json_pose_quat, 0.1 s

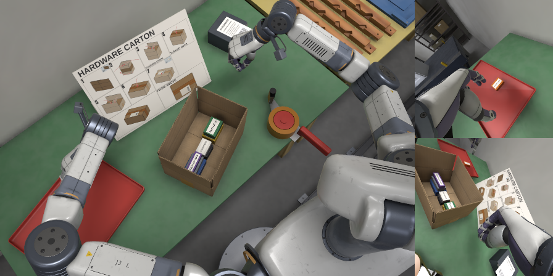R 606 -175 1038, -2 -3 -100, 42 91 -4, 0, tips 15 42 123, 22 51 126, 4 50 125, -13 51 122, -28 53 110. L 579 392 989, 7 -2 -100, 5 -100 2, 74, tips 15 -2 124, 24 -91 126, 6 -92 125, -10 -40 66, -21 -39 59. Base. Camera 103 247 2030, 33 -19 -93, -52 -86 0
{"right": {"position": [0.606, -0.175, 1.038], "rotation": [0.004, -0.215, -0.976, 0.018], "gripper": 0.000, "thumb": [0.015, 0.042, 0.123], "index": [0.022, 0.051, 0.126], "middle": [0.004, 0.050, 0.125], "ring": [-0.013, 0.051, 0.122], "little": [-0.028, 0.053, 0.110]}, "left": {"position": [0.579, 0.392, 0.989], "rotation": [0.011, 0.999, 0.023, 0.034], "gripper": 0.074, "thumb": [0.015, -0.002, 0.124], "index": [0.024, -0.091, 0.126], "middle": [0.006, -0.092, 0.125], "ring": [-0.010, -0.040, 0.066], "little": [-0.021, -0.039, 0.059]}, "base": [0.000, 0.000, 0.000]}

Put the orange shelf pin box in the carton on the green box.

{"right": {"thumb": [0.016, 0.044, 0.123], "index": [0.021, 0.048, 0.125], "middle": [0.004, 0.049, 0.125], "ring": [-0.013, 0.052, 0.122], "little": [-0.028, 0.053, 0.109]}, "left": {"position": [0.587, 0.453, 0.953], "rotation": [0.011, 0.989, 0.136, 0.058], "gripper": 0.075}}
